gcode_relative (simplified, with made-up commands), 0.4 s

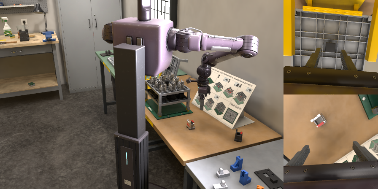R 257 -279 153, -1 0 -100, 94 34 -1, 110. L 724 219 186, 66 -57 -49, 65 76 0, 50. Base. Camera -1256 -723 906, 79 45 -41, 49 -87 -2

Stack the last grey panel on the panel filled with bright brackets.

T1 G91 G1 X-0.2 Y0.4 Z-0.3
T2 G91 G1 X9.8 Y-8.7 Z-7.2
